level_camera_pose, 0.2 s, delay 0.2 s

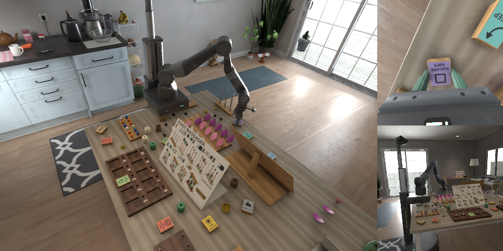R 404 1018 1244, 0 100 0, -36 0 -93, 53. Base. Camera 1042, 2 65 76, 100 -3 0
R601754561500600500464500407053 B500500500

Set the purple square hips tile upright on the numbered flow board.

R600744560500600500464500407042
